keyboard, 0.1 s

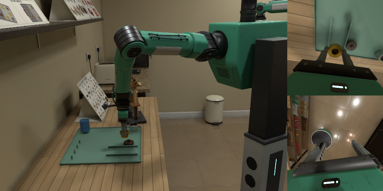R 754 206 1879, 0 100 0, 90 0 44, 110. L -115 581 1317, 0 100 0, 0 0 100, 47. Camera 1555, -1 29 96, 100 3 0

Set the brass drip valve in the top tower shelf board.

L> d7 r10 w25 x7
